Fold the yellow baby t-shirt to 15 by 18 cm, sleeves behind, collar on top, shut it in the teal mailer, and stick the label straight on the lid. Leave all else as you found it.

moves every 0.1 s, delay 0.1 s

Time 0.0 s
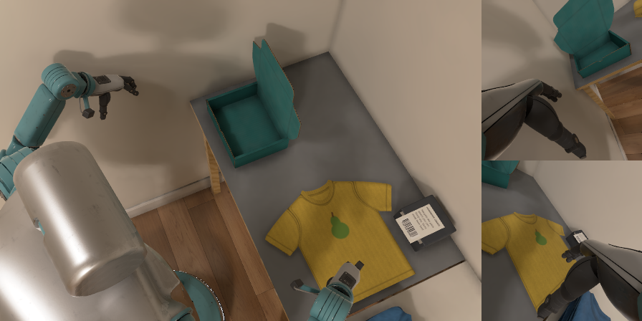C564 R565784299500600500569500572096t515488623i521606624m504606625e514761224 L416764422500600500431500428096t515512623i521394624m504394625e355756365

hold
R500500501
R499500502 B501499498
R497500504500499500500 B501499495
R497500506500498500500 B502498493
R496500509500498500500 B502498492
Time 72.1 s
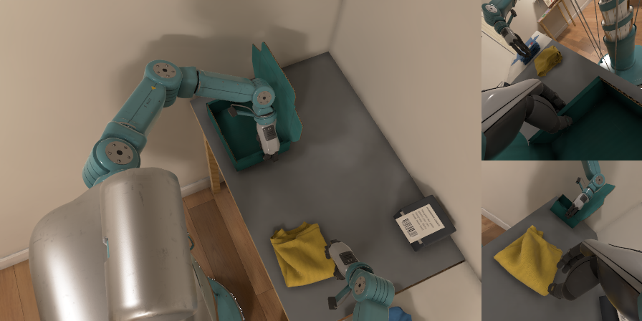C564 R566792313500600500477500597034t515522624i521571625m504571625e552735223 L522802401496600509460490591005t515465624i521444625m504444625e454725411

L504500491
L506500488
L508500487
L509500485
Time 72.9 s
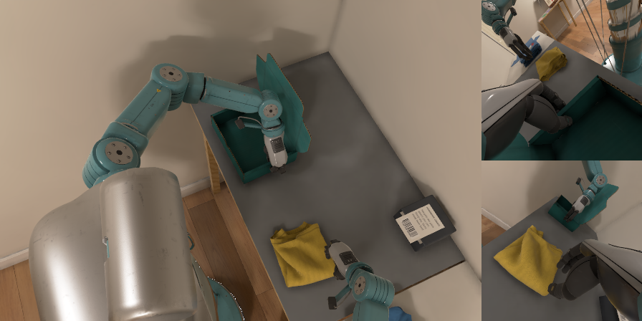C564 R566792313500600500477500597034t515522624i521571625m504571625e552735223 L528802391496599509460490591005t515465624i521444625m504444625e457726410

L512500480
L512500479e512500496
L511500479e513498496
L512500478e513501494
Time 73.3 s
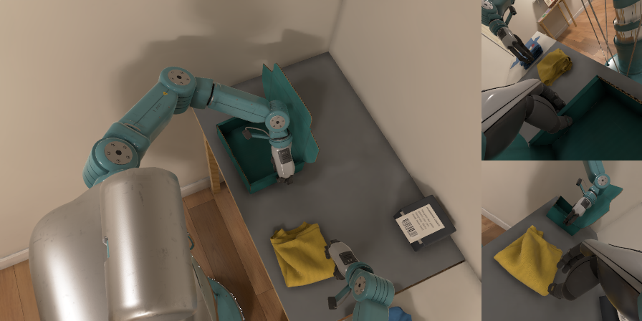C564 R566793313500600500477500597034t515522624i521571625m504571625e552735223 L533802382496599509461490591005t516465624i521444625m504444625e462727408

L512500478
L511500479
L511500480500501500500
L511500480
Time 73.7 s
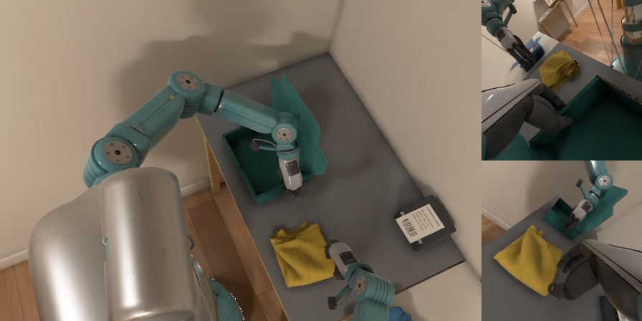C564 R566793313500600500477500597034t515522624i521571625m504571625e552735223 L538802373496599509461490592005t516465624i521444625m504444625e467728405

L510500481
L510500482t499490497i500506497m501502498
L510500483
L509500485
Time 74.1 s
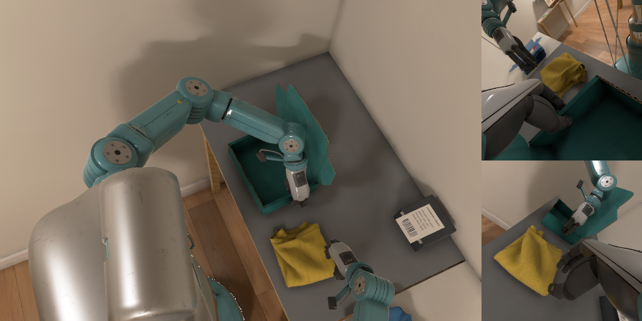C564 R566793313500600500477500597034t515522624i521571625m504571625e552735223 L542803365496599509462490592005t515465624i521444625m504444625e473729402

L508500486
L506500488
L505500490
L503500495
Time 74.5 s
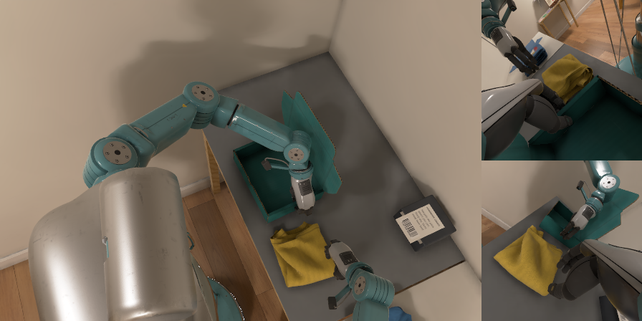C564 R566792313500600500477500597034t515522624i521571625m504571625e552735223 L545803359496599509462490592005t515464624i521444625m505444624e477730399

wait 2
Lt500493498i500505498m500502499
Lt500498500i500502500m500501500
Lt500501500i500499500m500499500
L500500500t500501500i500499500
L500500500t500502500i500498500m500498500
Lt500502500i500497500m500497500
Lt500506500i500494500m500494500
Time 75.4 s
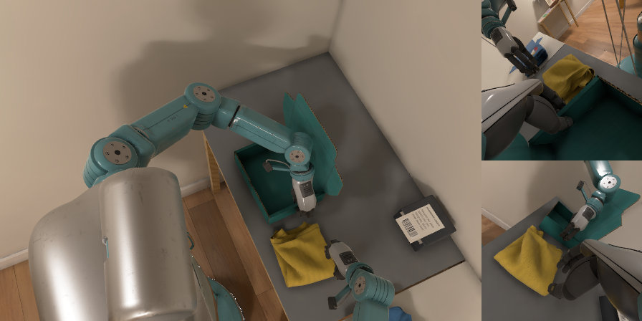C564 R566793313500600500477500597034t515522624i521571625m504571625e552735223 L546803358496599509462490592009t515466625i521442625m505443624e477730398

Lt500511500i500488500m500488501
Lt500510500i500488500m500488501
hold
hold
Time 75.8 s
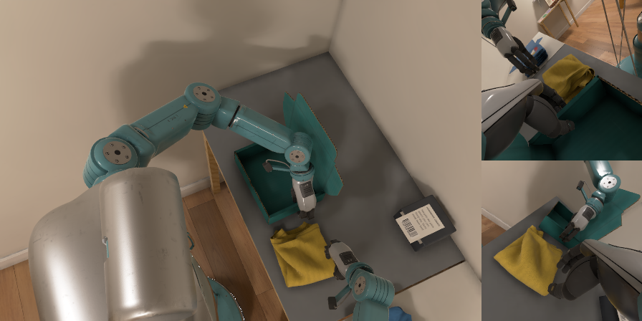C564 R566793313500600500477500597034t515522624i521571625m504571625e552735223 L546803358496599509462490592029t515476625i521432625m505432625e477730398

hold
Lt500501500
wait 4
L500499500
hold
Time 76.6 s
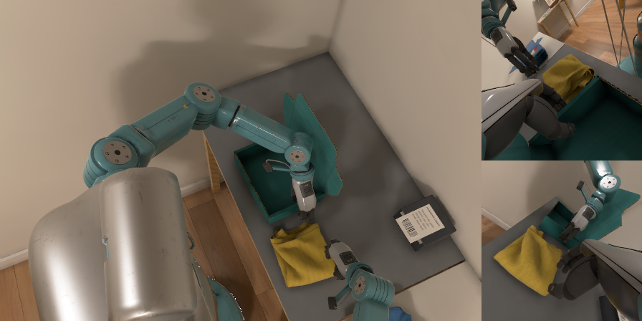C564 R566793313500600500477500597034t515522624i521571625m504571625e552735223 L546802358496599509462490592036t515479624i521428625m505428626e477730398

L500499500
L500499500
hold
L500498500
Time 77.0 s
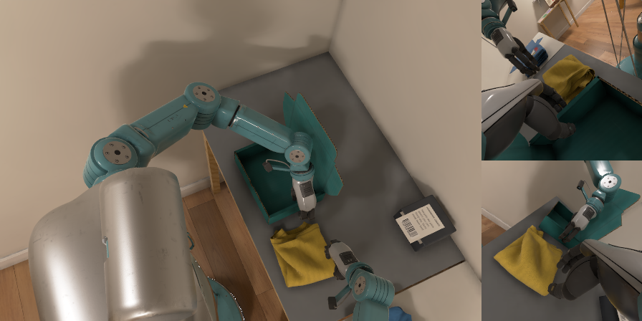C564 R566793313500600500477500597034t515522624i521571625m504571625e552735223 L546802358496599509462490592036t515479624i521428625m505428626e477730398

L500496500
L500494500
L500492500
L500490499e501492504
